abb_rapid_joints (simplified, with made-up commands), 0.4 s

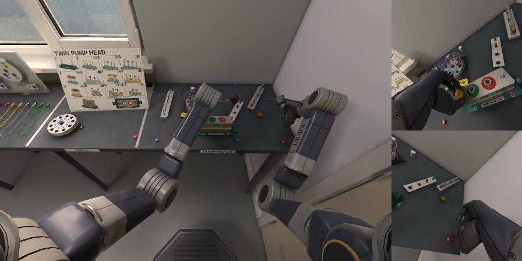R joints 12 35 13 92 -1 -91 -12, 549 -363 128, -1 1 -100, 97 -24 -1, 5, tips 17 32 107, 18 62 108, 6 43 74, -9 40 66, -21 39 59. L joints -31 46 1 65 -22 -82 35, 602 -36 100, -1 0 -100, -99 -11 1, 15, tips 18 -31 124, 25 -64 125, 5 -58 124, -10 -42 56, -22 -41 51. Torso joints 581. Base. Head 0 52. Camera 109 0 635, 61 0 -79, 0 -100 0
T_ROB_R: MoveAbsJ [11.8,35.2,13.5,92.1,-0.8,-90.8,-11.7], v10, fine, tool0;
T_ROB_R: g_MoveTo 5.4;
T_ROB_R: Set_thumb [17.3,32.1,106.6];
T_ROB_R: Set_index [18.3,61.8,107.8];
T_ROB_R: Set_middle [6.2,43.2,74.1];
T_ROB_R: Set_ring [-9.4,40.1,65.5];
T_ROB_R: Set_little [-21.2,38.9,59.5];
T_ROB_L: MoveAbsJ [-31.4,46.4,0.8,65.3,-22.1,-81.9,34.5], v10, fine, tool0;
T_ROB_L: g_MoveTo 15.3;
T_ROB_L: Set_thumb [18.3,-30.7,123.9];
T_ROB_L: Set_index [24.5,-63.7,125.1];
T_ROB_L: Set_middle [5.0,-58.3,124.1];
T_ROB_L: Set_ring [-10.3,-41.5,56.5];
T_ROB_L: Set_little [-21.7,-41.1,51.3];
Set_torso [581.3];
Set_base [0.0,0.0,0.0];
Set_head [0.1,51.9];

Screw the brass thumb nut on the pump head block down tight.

T_ROB_R: MoveAbsJ [11.8,35.2,13.5,92.0,-0.8,-90.7,-11.7], v10, fine, tool0;
T_ROB_R: g_MoveTo 4.7;
T_ROB_R: Set_thumb [17.4,32.6,105.7];
T_ROB_R: Set_index [18.2,61.8,107.9];
T_ROB_R: Set_middle [6.1,43.2,74.3];
T_ROB_R: Set_little [-21.0,38.9,59.6];
T_ROB_L: MoveAbsJ [-29.3,45.3,0.9,67.3,-14.9,-79.0,22.6], v30, fine, tool0;
T_ROB_L: g_MoveTo 0.6;
T_ROB_L: Set_thumb [17.3,-62.8,109.8];
T_ROB_L: Set_index [21.4,-46.1,118.8];
T_ROB_L: Set_middle [5.3,-46.6,118.3];
T_ROB_L: Set_ring [-10.4,-42.5,56.0];
T_ROB_L: Set_little [-21.1,-40.7,51.4];
Set_base [0.1,0.0,0.0];
